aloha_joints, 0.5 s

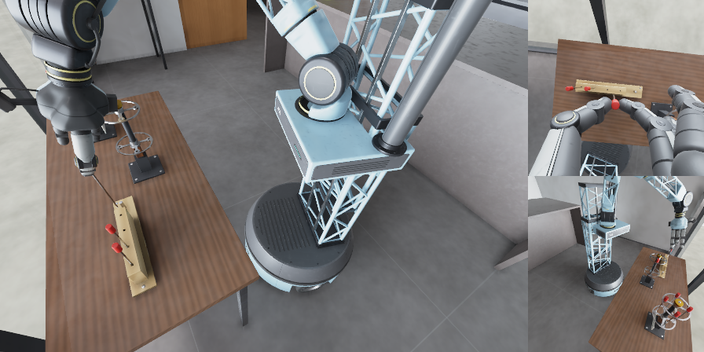R joints 43 45 82 116 116 -53 -43, 673 177 1042, 29 11 -95, 36 -93 0, 9, tips 0 -18 175, 30 95 176, 0 13 178, -30 99 175. Torso joints 471. Base. Camera 396 605 1422, -18 -64 -75, -98 21 5
[0.758, 0.781, 1.433, 2.019, 2.028, -0.933, -0.756, 0.06, 0.000, -0.018, 0.175, 0.030, 0.095, 0.176, 0.000, 0.013, 0.178, -0.030, 0.099, 0.175, 0.471, 0.000, 0.000, 0.000]

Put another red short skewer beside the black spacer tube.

[0.966, 0.628, 1.526, 2.015, 2.163, -1.008, -0.578, 0.00, 0.000, -0.010, 0.172, 0.030, 0.095, 0.176, 0.000, 0.000, 0.172, -0.030, 0.095, 0.176, 0.471, 0.000, 0.000, 0.001]
